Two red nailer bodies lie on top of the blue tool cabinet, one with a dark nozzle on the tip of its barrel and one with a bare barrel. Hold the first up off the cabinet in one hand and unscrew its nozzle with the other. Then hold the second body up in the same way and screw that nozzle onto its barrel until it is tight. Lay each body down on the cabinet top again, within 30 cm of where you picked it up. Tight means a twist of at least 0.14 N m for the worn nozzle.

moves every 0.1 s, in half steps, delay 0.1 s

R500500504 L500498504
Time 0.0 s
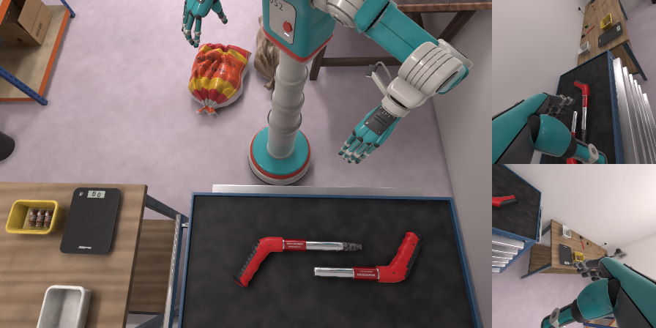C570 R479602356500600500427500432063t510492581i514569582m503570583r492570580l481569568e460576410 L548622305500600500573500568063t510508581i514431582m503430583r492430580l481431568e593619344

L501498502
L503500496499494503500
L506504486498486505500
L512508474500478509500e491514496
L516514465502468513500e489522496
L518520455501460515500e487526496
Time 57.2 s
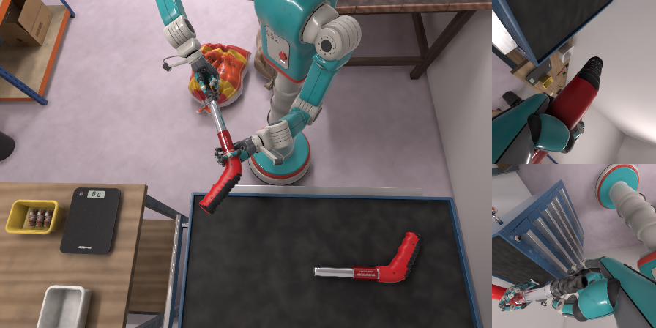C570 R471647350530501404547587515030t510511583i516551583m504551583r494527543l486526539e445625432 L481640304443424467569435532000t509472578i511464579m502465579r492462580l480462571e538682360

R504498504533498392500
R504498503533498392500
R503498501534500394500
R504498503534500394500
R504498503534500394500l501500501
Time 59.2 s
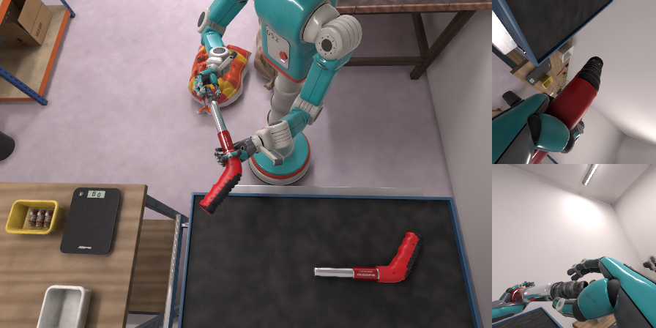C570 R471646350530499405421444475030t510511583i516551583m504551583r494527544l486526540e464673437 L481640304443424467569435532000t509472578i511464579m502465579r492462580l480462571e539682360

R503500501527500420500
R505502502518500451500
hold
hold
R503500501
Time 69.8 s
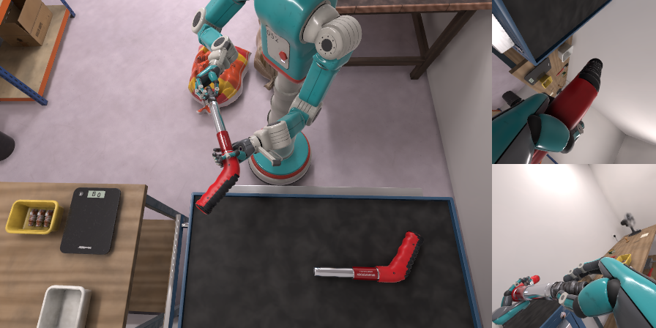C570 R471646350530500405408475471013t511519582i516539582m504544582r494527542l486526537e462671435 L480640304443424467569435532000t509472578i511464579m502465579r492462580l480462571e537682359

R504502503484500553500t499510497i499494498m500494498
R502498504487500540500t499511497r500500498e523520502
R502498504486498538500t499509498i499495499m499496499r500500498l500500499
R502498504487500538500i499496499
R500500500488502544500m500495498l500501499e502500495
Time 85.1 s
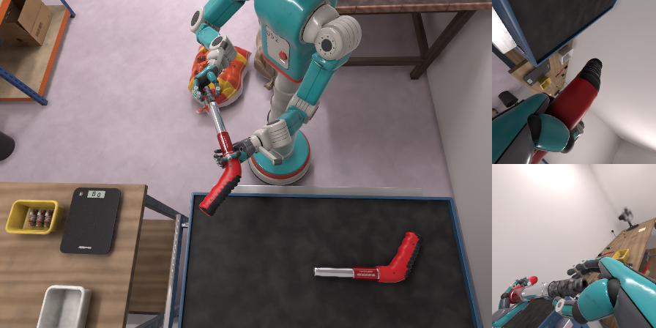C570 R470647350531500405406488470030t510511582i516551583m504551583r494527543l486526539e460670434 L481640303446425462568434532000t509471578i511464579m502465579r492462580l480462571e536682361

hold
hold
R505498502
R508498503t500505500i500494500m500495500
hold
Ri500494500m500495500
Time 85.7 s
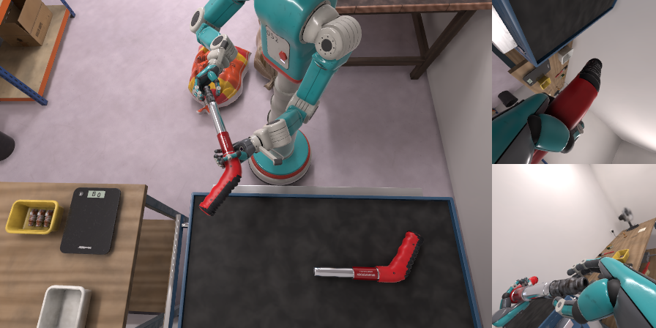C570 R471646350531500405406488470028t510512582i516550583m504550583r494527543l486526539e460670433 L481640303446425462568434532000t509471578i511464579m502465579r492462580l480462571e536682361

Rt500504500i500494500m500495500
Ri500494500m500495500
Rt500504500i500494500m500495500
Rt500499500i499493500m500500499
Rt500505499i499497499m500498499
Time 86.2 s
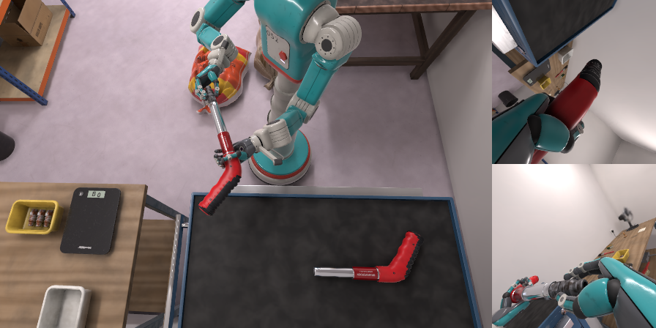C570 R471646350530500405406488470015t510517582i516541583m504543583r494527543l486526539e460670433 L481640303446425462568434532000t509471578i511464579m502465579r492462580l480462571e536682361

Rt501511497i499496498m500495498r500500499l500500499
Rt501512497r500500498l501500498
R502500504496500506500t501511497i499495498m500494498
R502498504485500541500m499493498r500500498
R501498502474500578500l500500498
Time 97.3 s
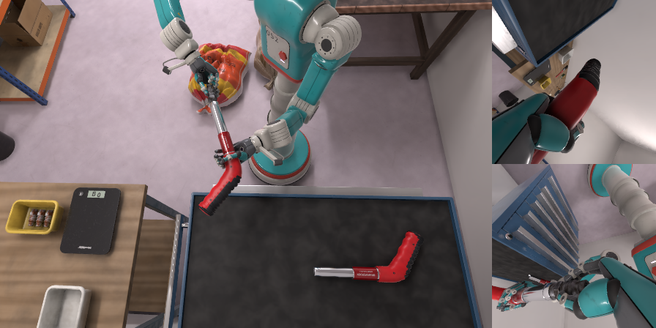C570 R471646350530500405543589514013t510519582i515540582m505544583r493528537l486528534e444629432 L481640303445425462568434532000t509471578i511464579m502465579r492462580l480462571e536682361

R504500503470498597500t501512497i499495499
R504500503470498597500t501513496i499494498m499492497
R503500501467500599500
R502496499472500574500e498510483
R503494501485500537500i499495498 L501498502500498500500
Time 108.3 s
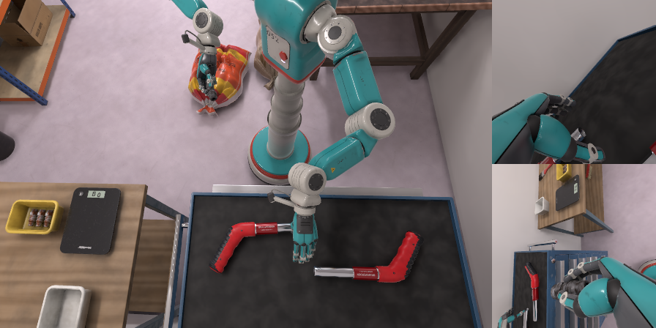C570 R470646354530500405450585484012t510520582i516539582m504544582r493528537l486528534e445624436 L523662258491592463499537593058t510503582i514435583m502435583r491435580l482436570e565643324

L601498474499500494500
L600498472497500495500
L602496471497500495500
L603496473
L601496474500500496500
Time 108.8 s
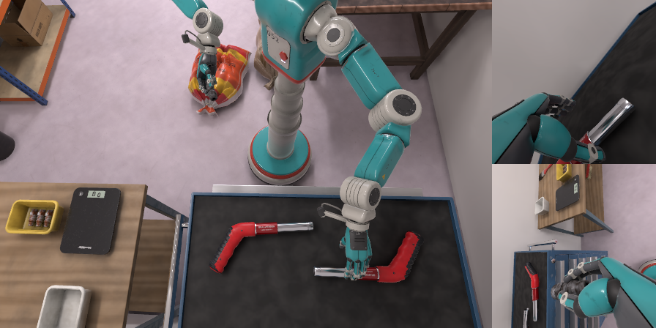C570 R470646354530500405450585484012t509520582i516538582m504544582r493528537l486528534e445624436 L553662249495592462501538592058t510503582i514435583m502435583r491435580l482436570e578636329

L597498476499502494500
L578498481497502495500
L555498488
L527498496
hold
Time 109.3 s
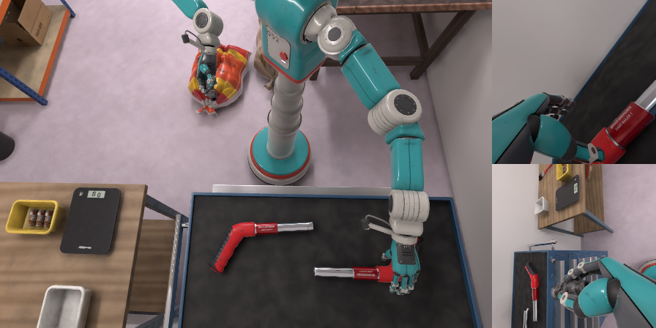C570 R470646354530500405450585484012t509520582i516538582m504544582r493528537l486528534e445624436 L570662244498592461503539592058t510503582i514435583m502435583r491435580l482436570e576637328

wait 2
L501498506
L501500506t500498500m500501500r500501500
L501508506t500492501i500503500m500502500
L500520504502498499500t500498500r500502500l500501500
L500534504t500488501i500506501m500504500
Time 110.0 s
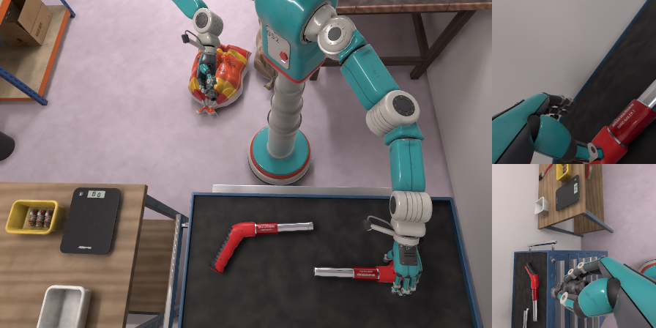C570 R470646354530500405450585484012t509520582i516538582m504544582r493528537l486528534e445624436 L571663244498592461503539592055t510501582i514436583m502436583r491435580l482436570e575637327

L500542504502498499500t500500499i500502500m500502500r500503500l499501501
L500540504t500489500i500505500m500504500l499500500
L498532505t500503499i500501499m500502500r500504500l499501500
L499526507t500494500i500502500m500503500
L501522506t500501500i500499500m500501500r500505500l500503501
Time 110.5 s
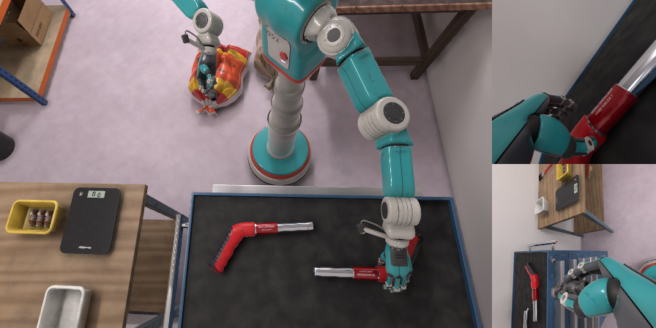C570 R470646354530500405450585484012t509520582i516538582m504544582r493528537l486528534e445624436 L571673243499593462502538593042t510493582i514442583m502441583r491440580l482439571e571642326

L501516506t500503500i501500500m500501500r500501500
L499510507i500500499
L501504511
L500500518l500499500
L502500526t500504499
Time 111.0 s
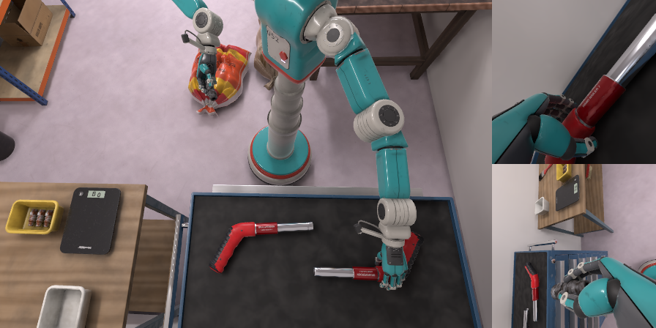C570 R470646354530500405450585484012t509520582i516538582m504544582r493528537l486528534e445624436 L571677244499593462502538593041t510493582i514442582m502442583r491442580l482442572e571643326

L501500533t500506499
L499500538i500501501
L500500540t499507500
L500500540
L499500538t499507500m500501500
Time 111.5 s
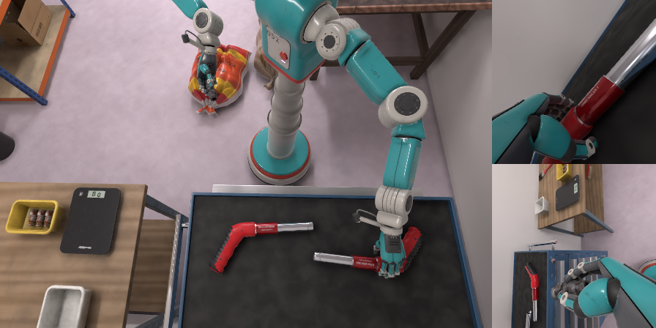C570 R470646354530500405450585484012t509520582i516538582m504544582r493528537l486528534e445624436 L571677251499593462502538593042t510493582i514442583m503441583r491441580l482441572e582636331

L500500531t499507500r501501500
L500500522503500501500t500510500i500498500m500499500r501500500l500498499
L502502513509500500500t500511499r500499500
L503504505517500498500
L501506502524500499500t500510499
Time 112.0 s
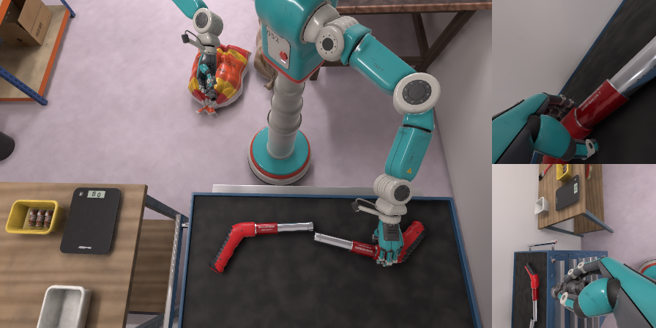C570 R470646354530500405450585484012t509520582i516538582m504544582r493528537l486528534e445624436 L571677256499594466502534594046t510496582i514441583m503440583r492439580l482441572e585630333

L501508502529500499500t499512498i500497500m500498500r500499500l499496499
L499508503530500501500r500498500l500497499
L500508504529500499500t499509498l500497499
L499506503527502500500
L499502503524502499500t500499500r500501500
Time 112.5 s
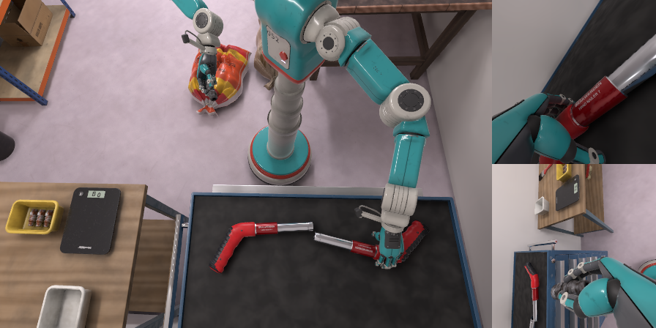C570 R470646354530500405450585484012t509520582i516538582m504544582r493528537l486528534e445624436 L571678256500599488502512599059t509507581i514438583m503439583r492437580l482437570e581637331

L498500505516500501500t501494502
Lt501493502l499501500
L499498507500500500500t500494501
hold
Ll500501501
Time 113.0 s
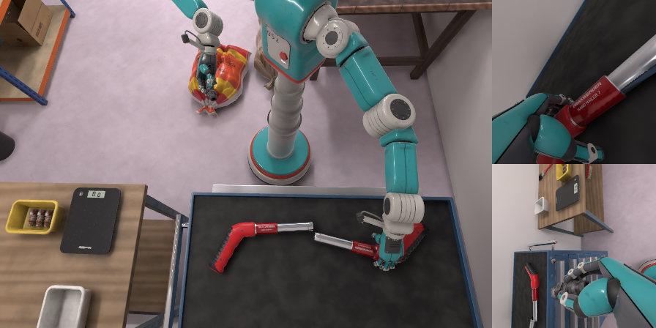C570 R470646354530500405450585484012t509520582i516538582m504544582r493528537l486528534e445624436 L571679256500600500503500600054t510502582i514438583m502438583r492438580l482437570e575640328

L500498504l500501501
Ll501502501
L504498503500508500500l500501501
L508498498500522500500
L506498499500526500500
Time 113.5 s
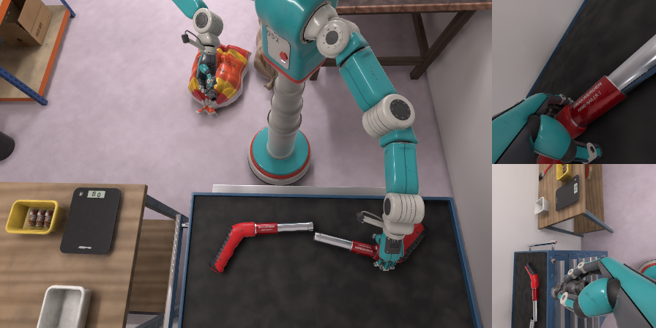C570 R470646354530500405450585484012t509520582i516538582m504544582r493528537l486528534e445624436 L571679256500600500505500600052t510500582i514438583m503438583r492438580l482438571e574641327

L500500504500516500500
hold
Ll500498499
Lt500495500i500503500m500505500r500506500l500505501
Ll500505501
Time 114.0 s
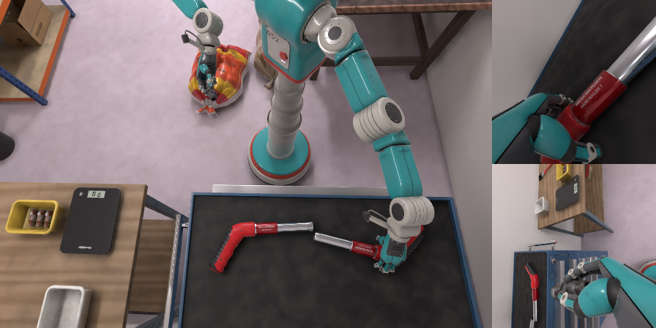C570 R470646354530500405450585484012t509520582i516538582m504544582r493528537l486528534e445624436 L572679255500600500517500599052t510500582i514438583m503438582r492438580l482439571e569640325

Lt500495500i500503500m500505500r500505500l500504500
Lt500495500i500503500m500505500r500505500l500501499
Rt502512496i499496499m500492497 L499498507t500495500i500504500m500505500r500505500l499496499
Lt500495500m500505500r500505500
Lt500496500i500504500m500505500r500505500
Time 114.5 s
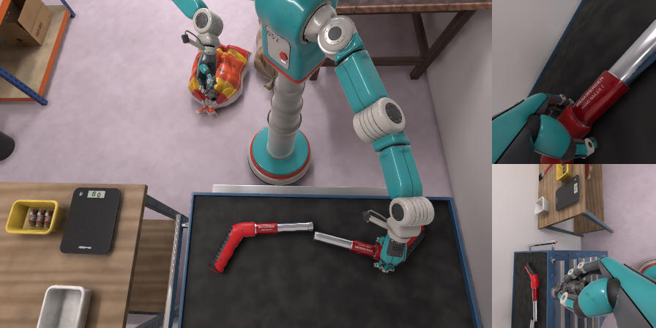C570 R470646354530500405450585484012t509520582i516538582m504544582r493528537l486528534e445624436 L572679255500600500517500599039t510493582i514442583m502445582r492447580l482445573e569640325

Lt500496500i500504500m500505500r500505500
Lt500496500i500504500m500505500r500499500
Lt500496500i500504500m500504500r500499500
Lt500501500i500505500m500504500r500499500
Lm501500500
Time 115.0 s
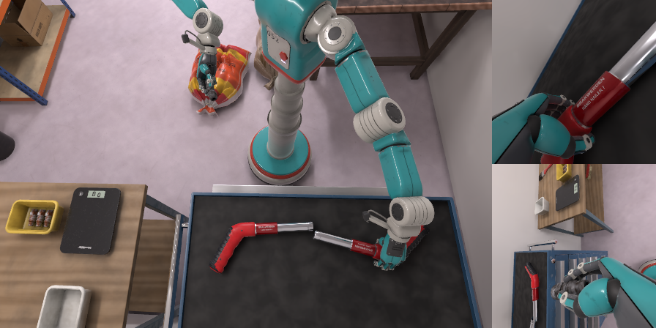C570 R470646354530500405450585484012t510520582i515539583m504544582r493528537l486528534e445624436 L572679255500600500517500599029t510488582i514447583m502451583r492448580l481441572e569640325

Li500505500
Li500506500m500499500
hold
Li500507500
Li500507500
Lt500499500i500503499m500501500
Lt502482496i500511497m500505499r500502500
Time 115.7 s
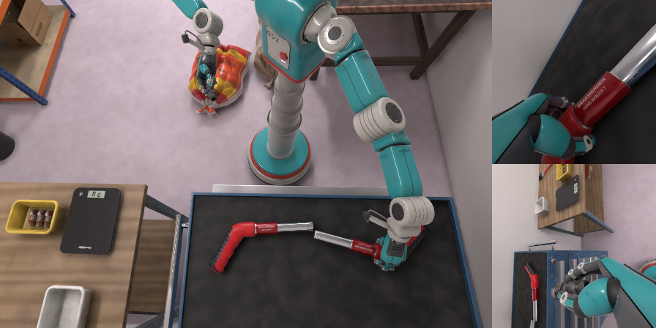C570 R470646354530500405450585484012t510520582i515539583m504544582r493528537l486528534e445624436 L572679255500600500517500599028t510490582i514453584m503451583r492448580l481441572e569640325

Lt504466486i500519492m500510497r500505499l500501500
Lt506460476i499525488m500512495r500506499l500502501
Lt505465478m500511495r500508498
Lt505468480i498523490m501511496r500505499l500502500
Lt504476486m501504499r500504500l501506501
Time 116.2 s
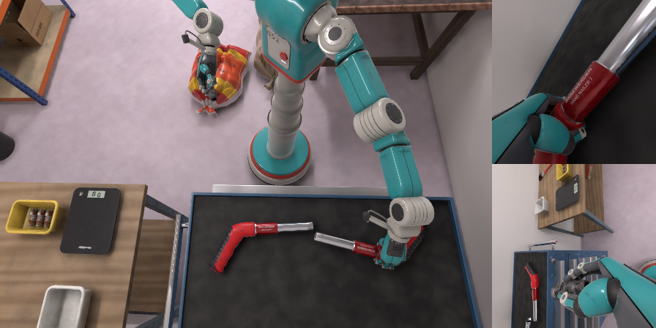C570 R470646354530500405450585484012t510520582i515539583m504544582r493528537l486528534e445624436 L572679255500600500517500599003t511474577i515461580m502461579r492455579l481441572e569640325

L499490507t503479489i499515494m500503500r500503500
L501482506t503478488r500503500l501504501
L501468506t503477486i499516493r500503499l501503500
L500454509t504475484r500503499l501502500
L499444512
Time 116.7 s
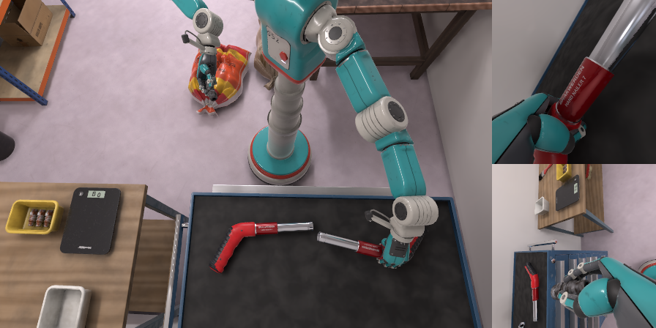C570 R470646354530500405450585484012t510520582i515539583m504544582r493528537l486528534e445624436 L572673255500600500517500599000t510474579i514464579m503466579r492459579l482446573e571638326

L501442515
L501450515i499514494l501502500
L500462513
L500476509
hold
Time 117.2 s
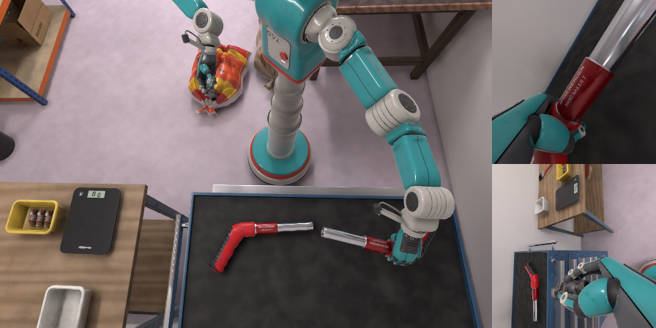C570 R470646354530500405450585484012t510520582i515539583m504544582r493528537l486528534e445624436 L572663257500600500517500599000t510474579i513464580m503466579r492460578l482447573e574635327

Rt500512496 L499496507
Lr501503499
hold
L492496511498502501500
L474492520495508503500t503475485
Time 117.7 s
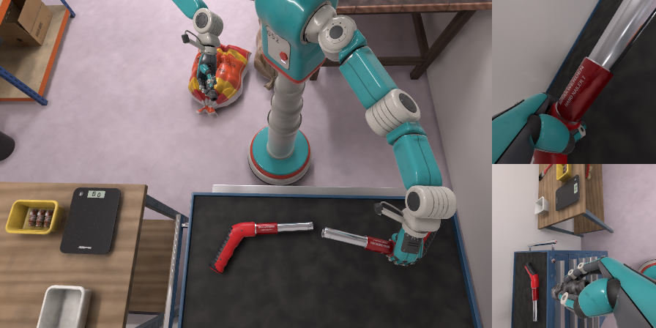C570 R470646354530500405450585484011t508520582i515538583m504544583r493528537l486528534e445624436 L572662257500600500517500599000t510474579i513464580m503466579r492460578l482447573e575635327

L450488530489516505500
L424486540486524507500
L407486551483530511500
Rt503512496i499496498 L402486554484532513500e526468521
L403486553484532513500i500514495l499500500e513488513
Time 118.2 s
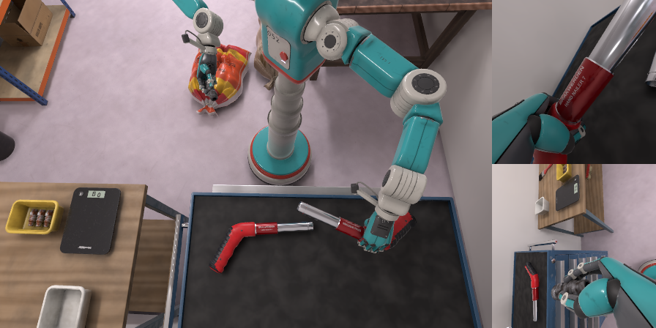C570 R470646354530500405450585484011t508520582i515538583m504544583r493528537l486528534e445624436 L555660264493599489535512593000t510474579i513464580m503466579r492460578l483447573e585628333

L402482549482532513500e504498504
L403484548483530511500e496504496
L403482548481530512500t504476486i500516493r500503499
L403482548481532512500
L405482547481532512500
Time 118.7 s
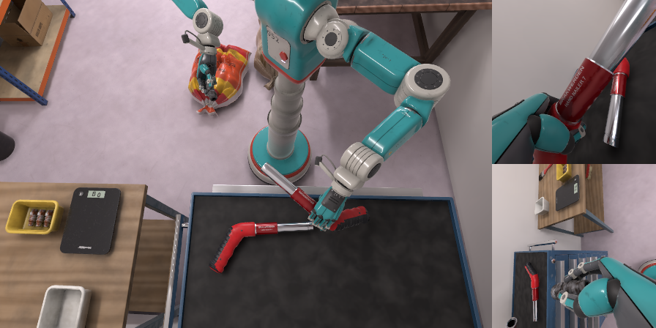C570 R470646354530500405450585484012t510520582i515539582m504544583r493528537l486528534e445624436 L529657276478595478556530577000t510474579i513463581m503466579r492460578l482447573e586626335

L404482546481532512500t503475484i500516492r500504498
L404484546482530513500
L405484547482530513500t503475485i500515494
L405484547483532511500i499512496
L407484546482530509500
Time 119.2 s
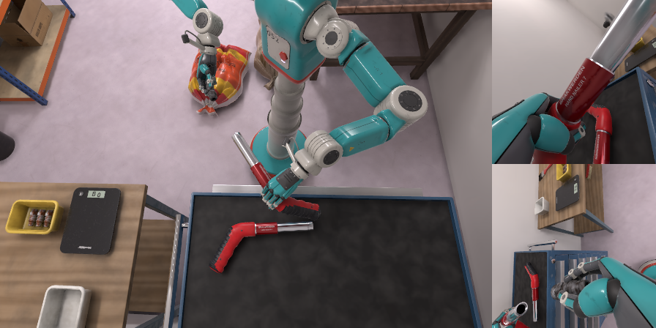C570 R470646354530500405450585484012t510520582i515539582m504544583r493528537l486528534e445624436 L503653287461588472571548552000t510474579i514463580m503466579r492461577l482447573e579636330

L410484547483528511500i499515494
L427488550487524509500
L450492552492514506500
L472494547496506502500
L487496536i500517492
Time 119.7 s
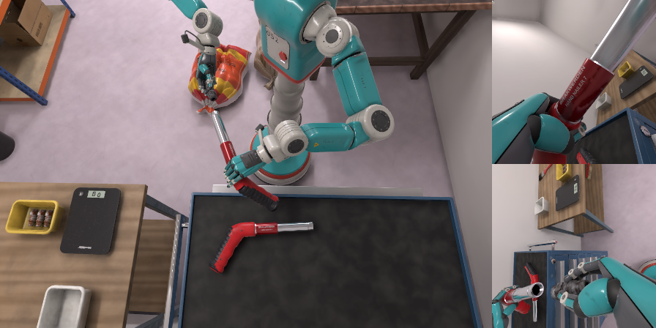C570 R470646354530500405450585484012t510520582i515539582m504544583r493528537l486528534e445624436 L484650299449581471575558532000t510474579i513462581m503466579r492462577l482447573e566646326

L496498522
L499498512500500500500
Li500514494
Rt501511496m500491496
hold
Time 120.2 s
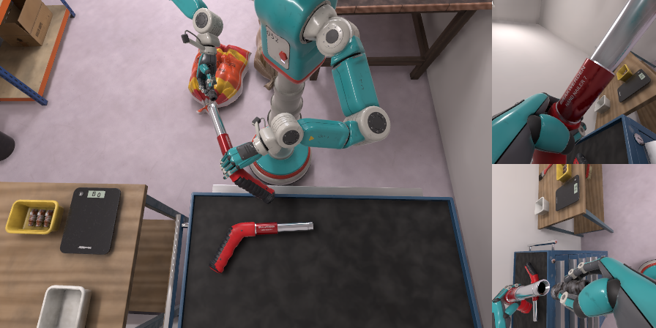C570 R470646354530500405450585484012t510520582i515539582m504544582r493528537l486528534e445624436 L482650303449581472575558531000t510474579i513463580m503466579r492462577l482447573e565648326

Lr501504498
hold
L500498504
hold
hold
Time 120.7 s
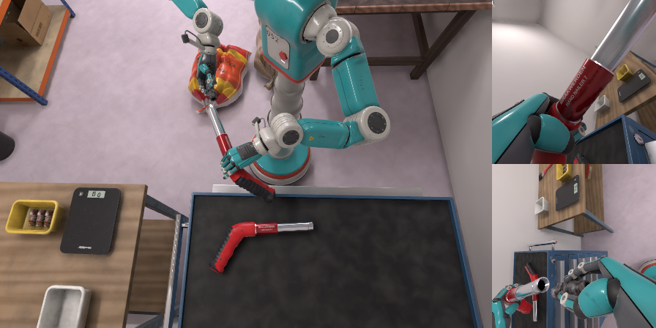C570 R470646354530500405450585484012t509519581i515538582m505544582r493528537l486528534e445624436 L482650303449581472575558531000t510474579i512463580m503466579r492463576l482447573e565648326

L502498504
hold
L503498505
hold
L504498507
L506498508
L507500510
L508500512
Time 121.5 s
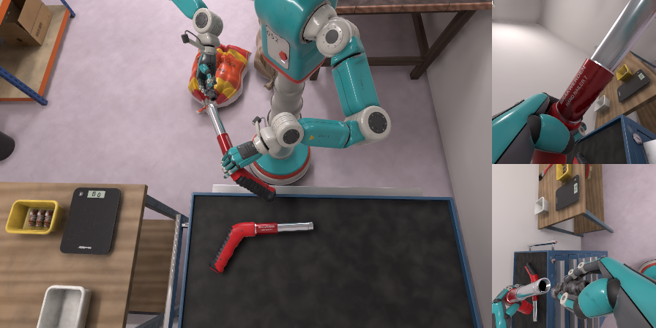C570 R470646354530500405450585484012t509519581i515538582m505544582r493528537l486528534e445624436 L483651303449581472575558532000t510474579i512463580m503466579r492463576l482447573e565648326

L508500512
L508498512i500515494
L508498512
Rt502512496i500497499 L507500510499500498500
hold
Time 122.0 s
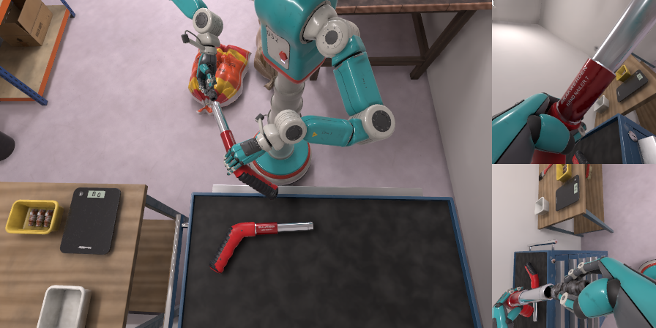C570 R470646354530500405450585484012t509519581i515538582m505544582r493528537l486528534e445624436 L485651305449581472575558531000t510474579i514463581m503466579r492462576l482447573e568647327

L503498505i498514494r500503499l501500500
hold
hold
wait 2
L499494503
L496492502
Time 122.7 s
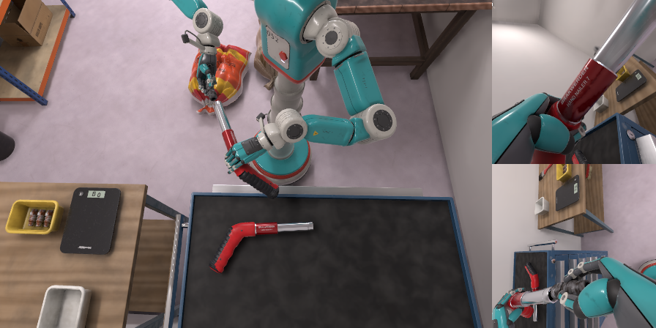C570 R470646354530500405450585484012t509520581i516538582m505544582r493528537l486528534e445624436 L485651306450581471575558531000t510475579i515463581m503466579r492462577l483447573e568647327

L496490502
L496490502
hold
hold
Rt503512496m498491496 Lt504475486r500502500l499499500
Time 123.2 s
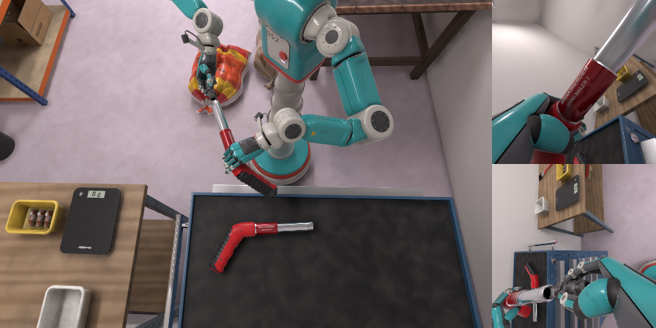C570 R470646354530500405450585484012t509520581i516538582m505544582r493528537l486528534e445624436 L484650305450581472575558531000t510475579i515463581m503466579r492462577l483447573e567647326

hold
hold
R503498501
R503498496
R504498494
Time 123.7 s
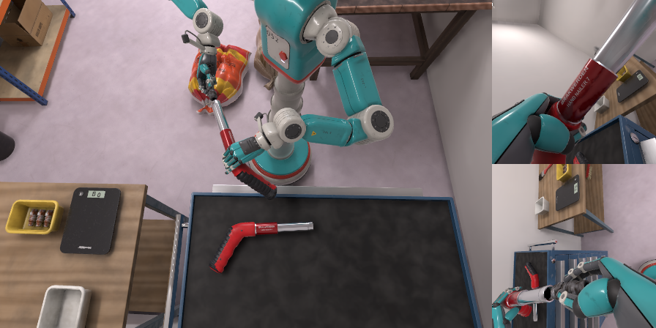C570 R470646354530500405450585484011t511520581i516539582m503543582r493528537l486528534e445623435 L484650305450581471575558531000t510475579i515463581m503466579r492461577l482446572e567647326

R504498491t499512496i499496499m501492497
R504500491
R504500494
R504498496 Lt505475485i498513495l501500500
R504498496
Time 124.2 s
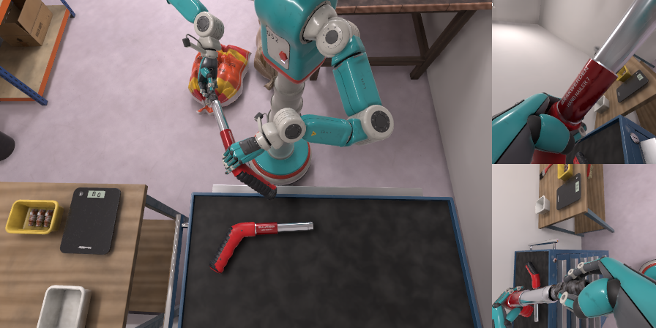C570 R471646351530500405450585484011t510520581i515539582m504544582r493528537l486528534e445623431 L484650305449581471575558531000t510475579i515463581m503466579r492461577l482445572e567647326

Lt505474484i498514494r500504498l500501500
R502500499
hold
hold
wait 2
R503498501e497528495
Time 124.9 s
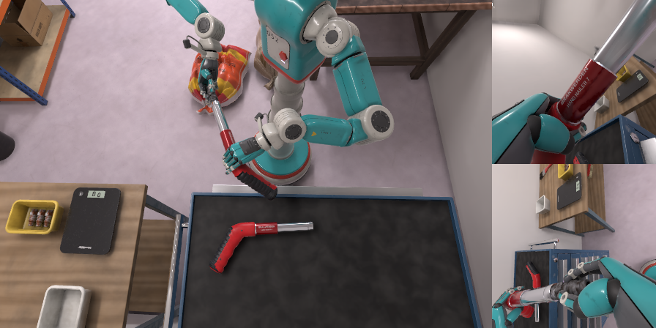C570 R471646350530500405450585484011t510520581i515539582m504544582r493528537l486528534e445623431 L484650305449581472575558531000t510475579i514463581m503466579r492462577l482446572e567647326

Re496550497
Re498562496
Re503558492
Re504558494
Re507558492
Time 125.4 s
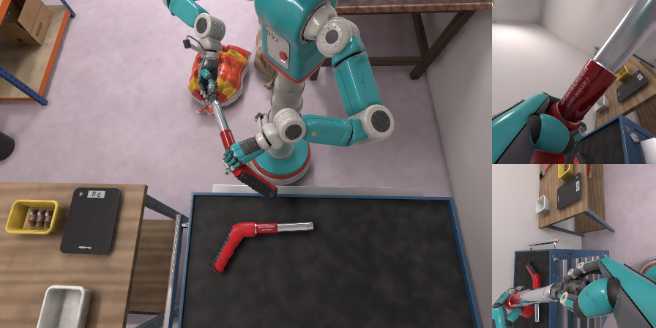C570 R471646350530500405450585484011t510520581i515539582m504544582r493528537l486528534e445634431 L484650305449581472575558531000t510475579i514463581m503466579r492462577l482446572e567647326

Re512560487
Re515562486
Re521564483
R501500502506500477500e519548484
R501502502520500437500
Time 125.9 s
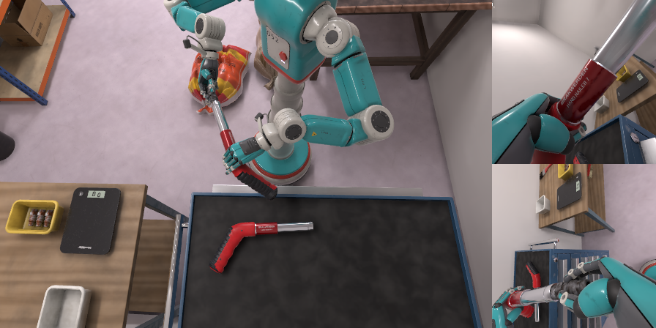C570 R471646350530500405450585484011t510520581i515539582m504544582r493528537l486528534e448650428 L484650305449581472575558531000t510475579i514463581m503466579r492462577l482446572e567647326

R501502502530500407500
R501500502535500395500
R504500503534500394500
R504500503533500392500
R504500503533500392500
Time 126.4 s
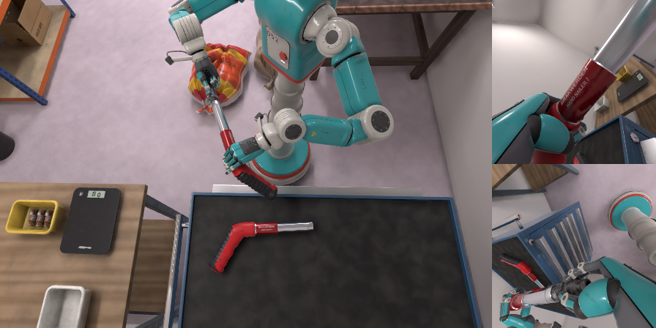C570 R471647350530501405524597508011t508520581i515538582m505544582r493528537l486528534e449654426 L484650305450581472576558531000t510475579i514463581m503466579r492462577l482446572e567647326

R504498503534500394500
R504498503534500394500t503511497m499490496
R504498503534500394500
R504498504533500392500
R506498504533500392500
